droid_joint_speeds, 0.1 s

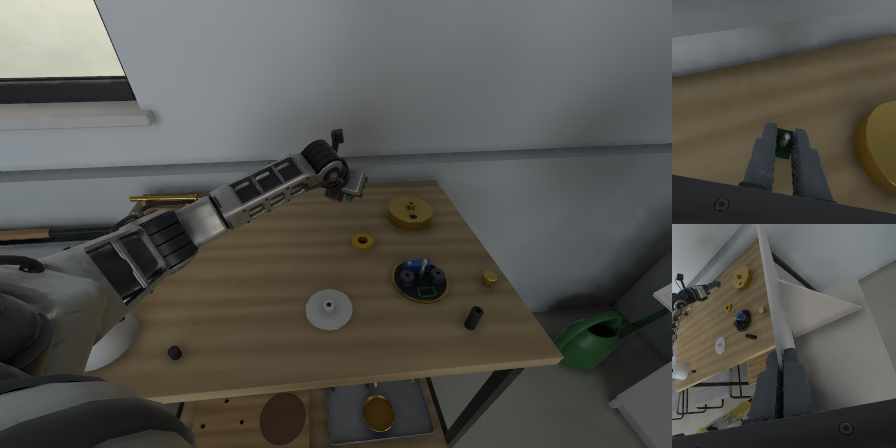R joints 119 68 -96 50 -46 99 -27, 481 -454 1151, 34 68 -65, 50 -72 -49, 3. L joints 49 42 -43 81 -146 61 34, 649 325 860, 71 8 -70, 10 -99 0, 15. Torso joints 357. Base. Head 31 39. Camera 114 44 1242, 67 40 -63, 52 -86 0

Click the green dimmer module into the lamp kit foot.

[0.00, 0.00, 0.00, 0.00, 0.00, 0.00, 0.00, 1.00, -0.07, 0.20, 0.00, 0.66, 0.41, 0.08, -0.34, 0.93, 0.000, 0.000, 0.000, 0.00, 0.00, 0.00]
